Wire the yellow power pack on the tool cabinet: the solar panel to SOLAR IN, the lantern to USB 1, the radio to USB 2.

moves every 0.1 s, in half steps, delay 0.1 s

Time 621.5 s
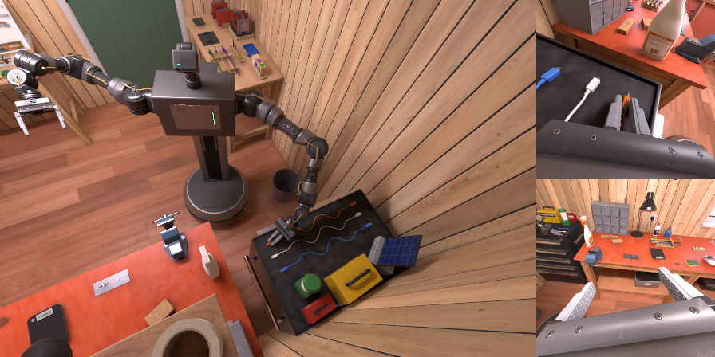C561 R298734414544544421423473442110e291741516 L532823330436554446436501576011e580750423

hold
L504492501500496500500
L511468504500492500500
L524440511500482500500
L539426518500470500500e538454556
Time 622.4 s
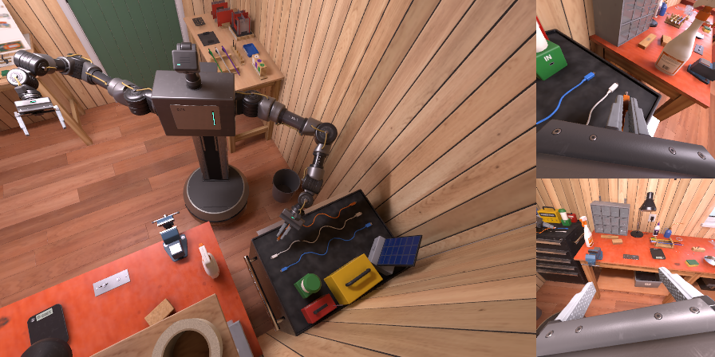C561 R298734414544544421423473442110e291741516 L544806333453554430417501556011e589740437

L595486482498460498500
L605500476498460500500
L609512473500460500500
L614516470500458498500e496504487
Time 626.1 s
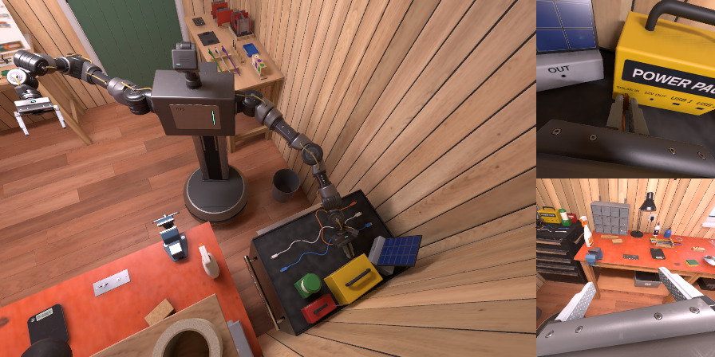C561 R298734414544544421423473442110e291741516 L630816315544555430414503448011e575754416

L509498485
R502500498 L501498496
L496498501
L495498503
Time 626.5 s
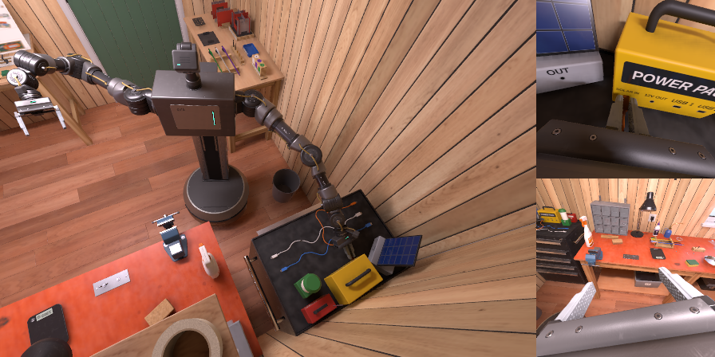C561 R298734413544544421423473442110e291741517 L631816314545555430415504448011e574755415

R498500500 L497498504
hold
hold
hold
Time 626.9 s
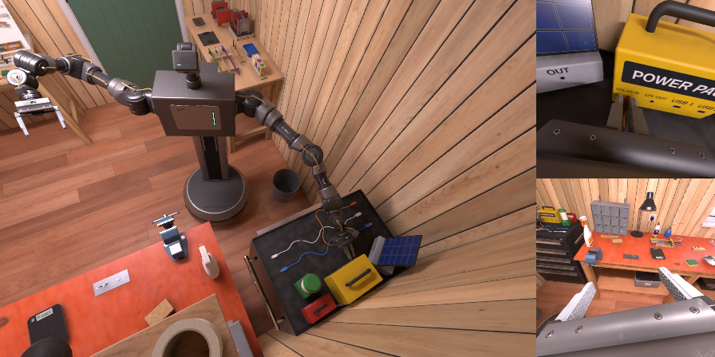C561 R298734413543544421423473442110e291741517 L631816314545554429415503448011e575754416

L495498503500502500512
hold
hold
L500498500
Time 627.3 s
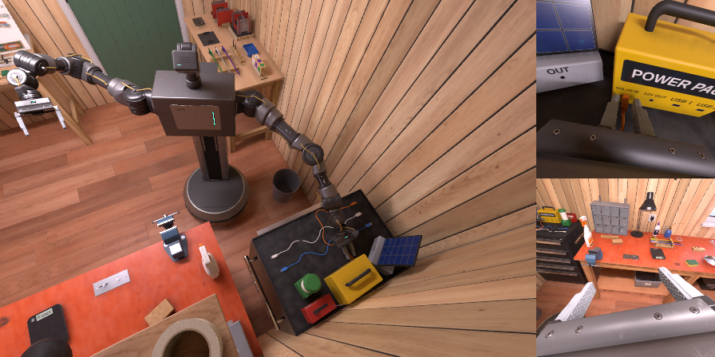C561 R298734413543544421423473442110e291740516 L630816314545554429414503448023e575754417

L498488502
L492468509
L470452516500504502500e537446540
L435450520500510502500
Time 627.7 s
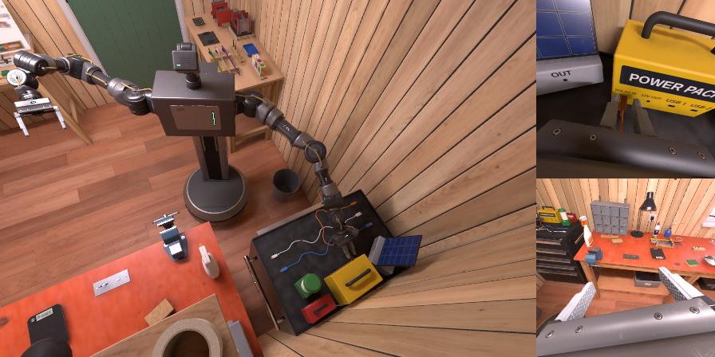C561 R298734413543544421423473442110e291740517 L629812315545554429414503449023e577751419

L404460520502516500500
L391474517502516500500
L389486514502516500500
L387494514502516500500
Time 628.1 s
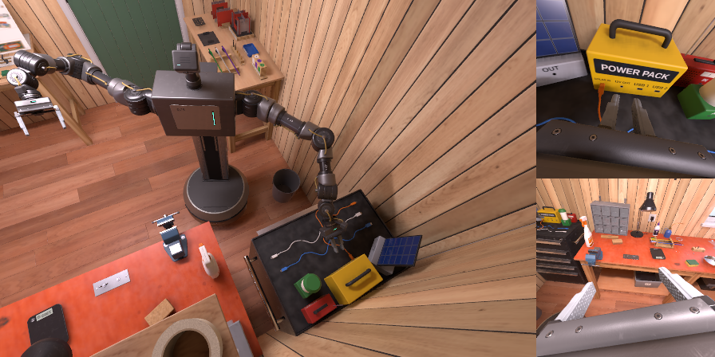C561 R298734414544544421423473442110e291741516 L609804319537555425410503457023e585742429

L385494514502516500500e506486511
L387496514502514502500e500484502
L385498514502514502500
L381500515502514500500
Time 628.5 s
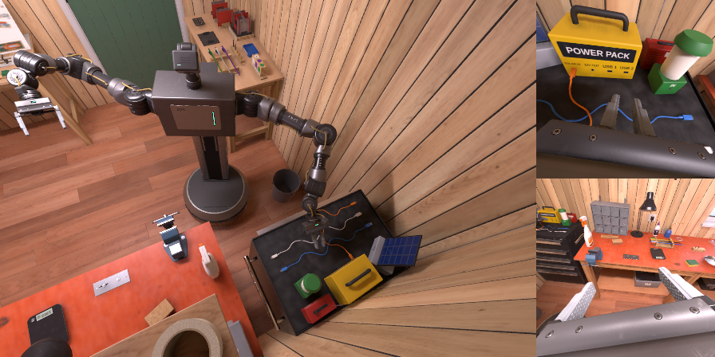C561 R298734413543544421423473442110e291741516 L586803322529555422406503467023e587739432

L385498514502514500500
L385496514500514500500
L385496514502514500500e482490470
L387494516502514500500e478486465
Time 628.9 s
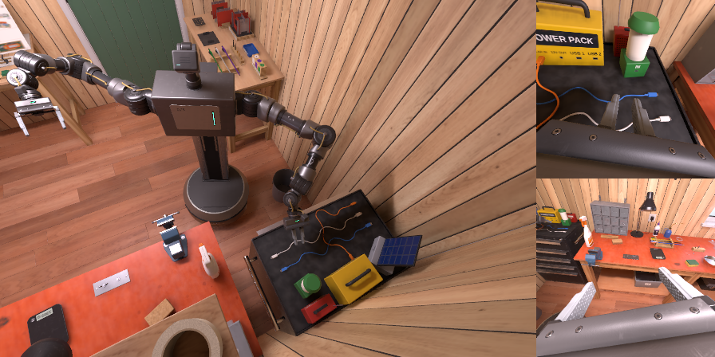C561 R298734413543544421423473442110e291741516 L562803325521556420403504477023e585738429

L387490514502514500500
L387490514502514500500
L387490514502514500500
L387490514502514500500e456482446
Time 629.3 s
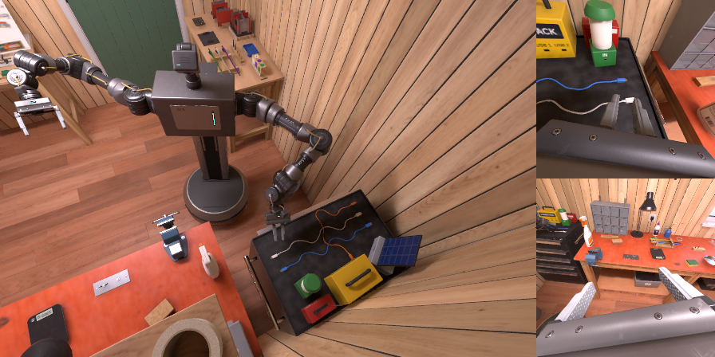C561 R298734413543544421423473442110e291741516 L538801328513557419401504487023e580736421

L387488514502514500500
L387486514502514500500
L387484516500512500500
L385484516500512500500e421474435
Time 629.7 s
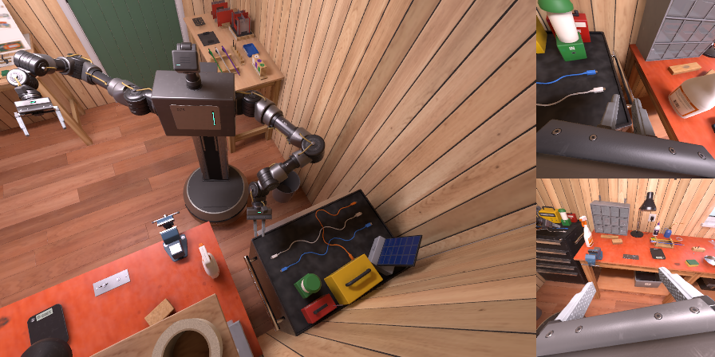C561 R298734413543544421423473442110e291741516 L515798331505558418400504497023e570732410

L387484514502514498500e413468436
L391486513502514498500e412474442
L402486513502512500500e420478453
L420490511502508500500e430484464
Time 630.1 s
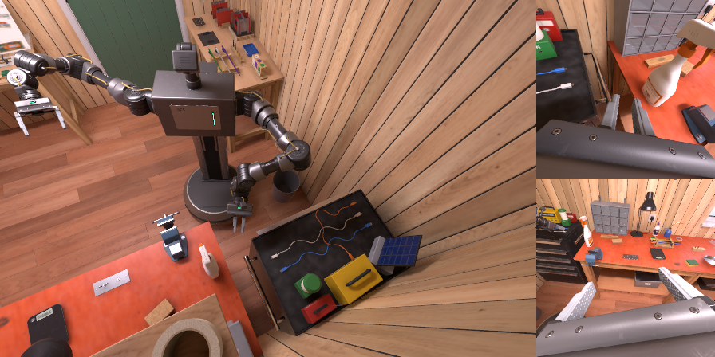C561 R298734413543544421423473442110e291741516 L491795334497558419400504506023e553727397

L449492508500506500500e450486476
L477496504e476492489
hold
hold
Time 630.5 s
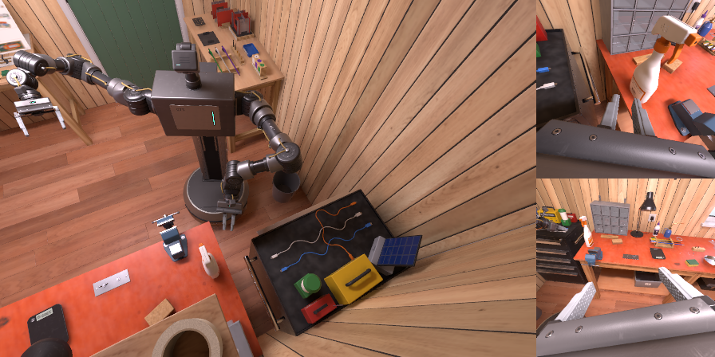C561 R298734413544544421423473442110e291741516 L482793336495558419401504510023e543724392

hold
hold
hold
hold
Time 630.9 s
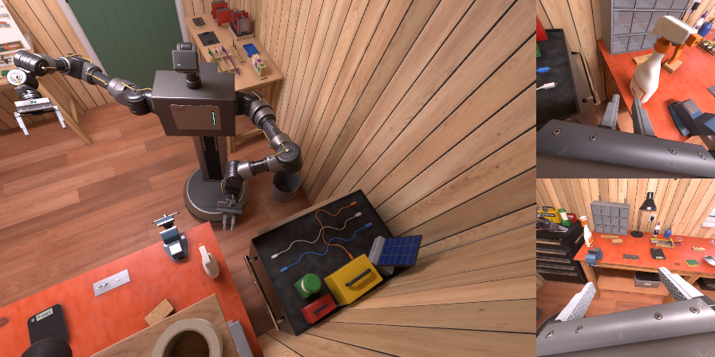C561 R298734413543544421423473442110e291741516 L482793336494558419401504510023e543724392

L502500502
hold
hold
hold
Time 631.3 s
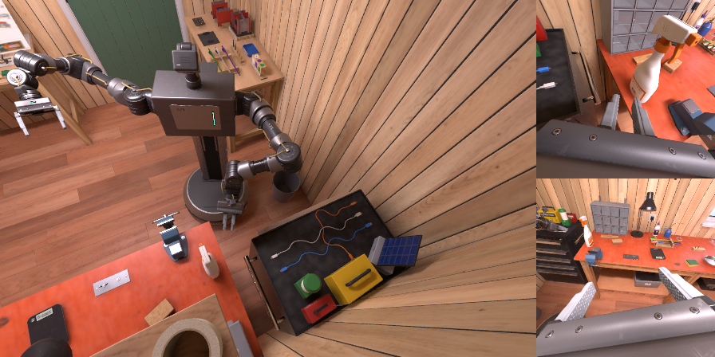C561 R298734413543544421423473442110e291741516 L482794336494558419401504510023e543724392

L500498500
R500492500e498496498 L500492500e500492500
R502478500e498482498 L500478500e500478500
R502462500e498464498 L500462500e500462500
R500450502e498452498 L500450500e500452500
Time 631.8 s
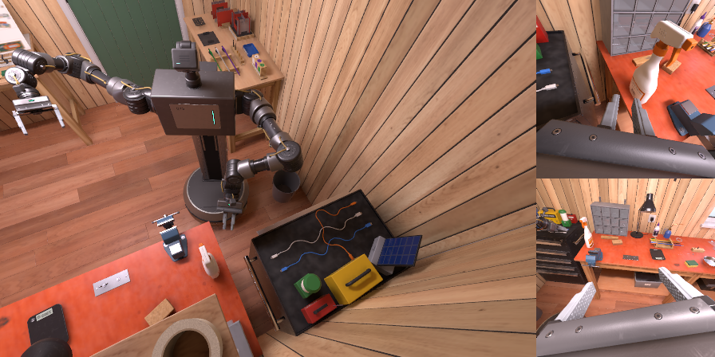C561 R298731413544544421423473442110e291739516 L482790336494558419401504510023e543722392

R500440502e498446498 L500442500e500444502
R500448500e500450500 L500448500e500450502
R500458500e500460500 L500460500e500460500
R500460500e500462500 L500462500e500462500
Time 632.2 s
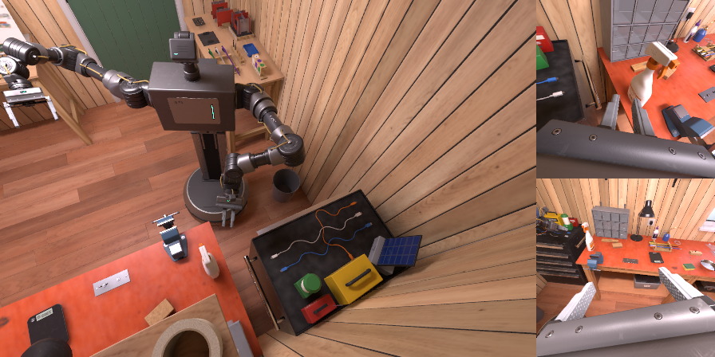C561 R298720413544544421423473442110e291728516 L482779336494558419401504510023e543711392

R500462498e500462500 L500462500e500462500
R500462500e500462500 L500462502e500462500
R500462502e500462500 L502462502e500462500
R500464500e502464502 L502464500e500464498
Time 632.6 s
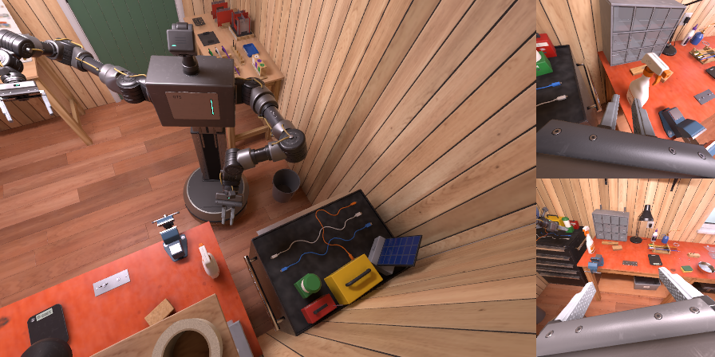C561 R298712413544544421423473442110e291721516 L482771336494558419401504510023e543704392

R502476500e502472502 L502476500e500472498
Re502486502 Le500488498
R500498500
hold
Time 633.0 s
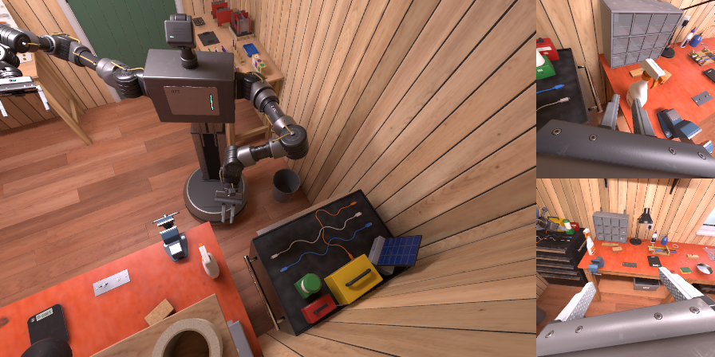C561 R298708413543544421423473442110e291715516 L482767336495558419401504510023e543698392

hold
L500498500
hold
B501500503
B503500509
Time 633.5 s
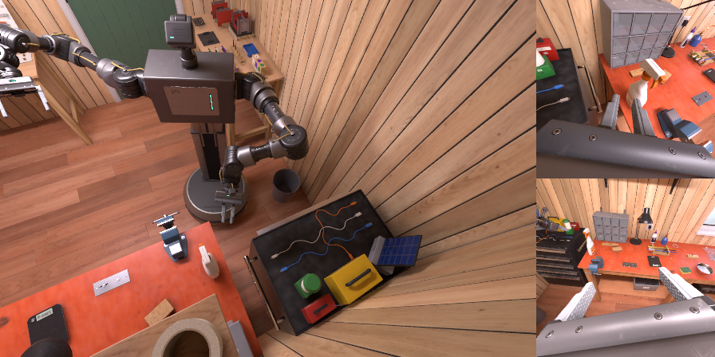C561 R298708413543544421423473442110e291715516 L482767336494558419401504510023e543698392

B506500519
B508500528
R505500493 B510500536
L504502499 B513501545
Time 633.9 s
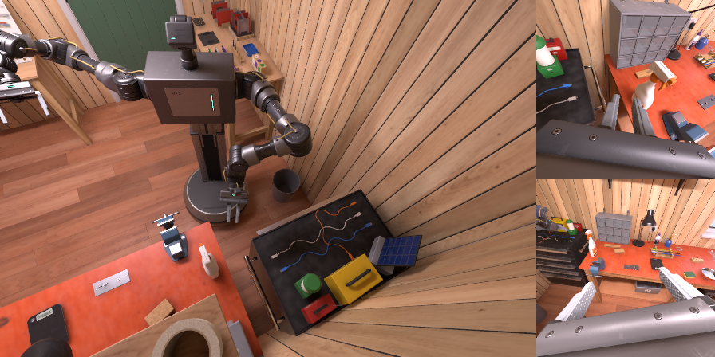C561 R302708405547544424426473438110e290715506 L490767337499558419400504505023e548698395

L504500501 B516501553
B518501558
R503498496 B519501562
L502500500 B521501570
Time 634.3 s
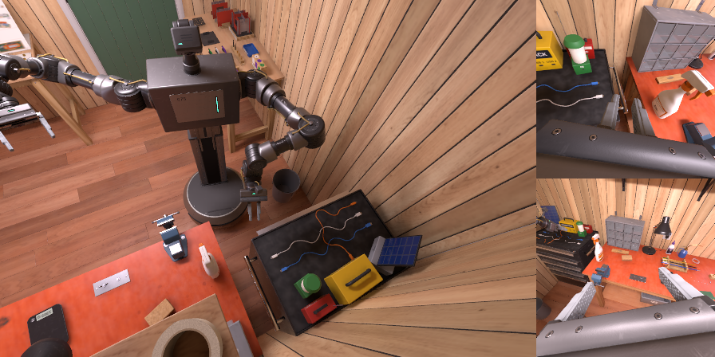C561 R318708378559544432436473428110e290715477 L514767340511558419401504489023e562698407

L504500501 B522502575
R504500499 B522502576
B523502579
R504498503 B524502579
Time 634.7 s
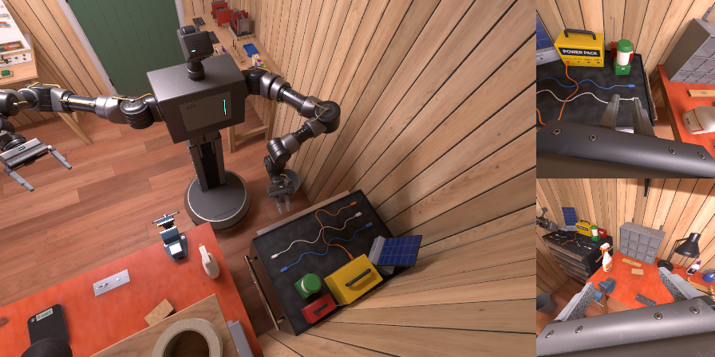C561 R347708344572544447454473415110e298715435 L547767352529558424406504467023e579698428

B524502580
B524502581
B524502579
B523502574
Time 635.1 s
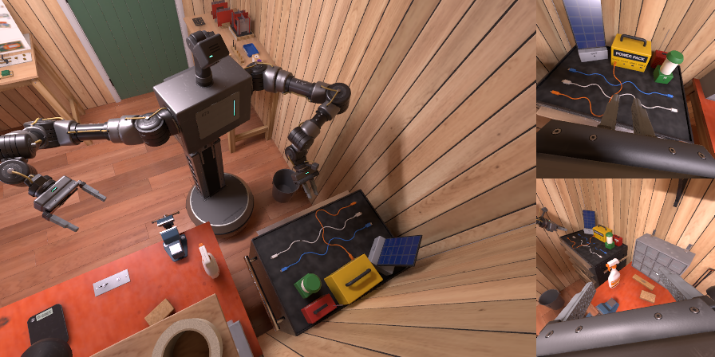C561 R388708317583544466477473407110e318715392 L580767373547558433417504445023e592698455

B521502571
B520502568
B519501561
B517501556
